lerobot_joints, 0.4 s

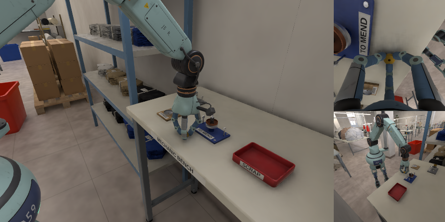R joints -20 41 89 -3 43 -168, 510 193 15, -1 1 -100, -98 -18 1, 20, tips 0 -18 146, 15 9 147, -16 9 146. Torso joints 286. Base. Camera 370 -346 390, 13 88 -46, 99 -16 -3
{"j1.pos": -19.8, "j2.pos": 41.5, "j3.pos": 88.7, "j4.pos": -2.9, "j5.pos": 43.3, "j6.pos": -168.3, "grip.pos": 14, "thumb_x.pos": 0.0, "thumb_y.pos": -17.5, "thumb_z.pos": 146.1, "index_x.pos": 14.8, "index_y.pos": 8.6, "index_z.pos": 146.6, "middle_x.pos": -16.4, "middle_y.pos": 9.3, "middle_z.pos": 145.8, "t1.pos": 285.9, "forward.pos": 0.0, "left.pos": 0.0, "turn_left.pos": 0.0}

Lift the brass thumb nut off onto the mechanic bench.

{"j1.pos": -19.9, "j2.pos": 40.3, "j3.pos": 88.7, "j4.pos": -2.8, "j5.pos": 44.5, "j6.pos": -168.4, "grip.pos": 23, "thumb_x.pos": 0.0, "thumb_y.pos": -25.1, "thumb_z.pos": 146.5, "index_x.pos": 21.8, "index_y.pos": 12.3, "index_z.pos": 147.0, "middle_x.pos": -22.7, "middle_y.pos": 12.8, "middle_z.pos": 146.2, "t1.pos": 285.8, "forward.pos": -0.1, "left.pos": 0.0, "turn_left.pos": 0.0}
